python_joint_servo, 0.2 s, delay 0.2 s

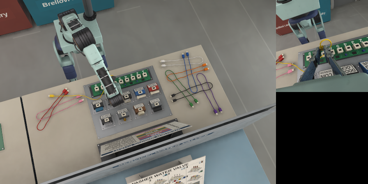R joints -8 51 5 84 6 90 11, 391 115 109, -72 2 -70, 3 100 0, 15. Torso joints 391. Base. Camera 1037 26 1550, -33 15 -93, 34 94 3
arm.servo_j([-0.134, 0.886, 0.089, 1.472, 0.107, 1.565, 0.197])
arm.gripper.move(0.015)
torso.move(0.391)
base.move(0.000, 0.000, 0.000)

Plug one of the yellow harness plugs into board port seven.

arm.servo_j([-0.138, 0.913, 0.090, 1.466, 0.108, 1.540, 0.195])
arm.gripper.move(0.000)
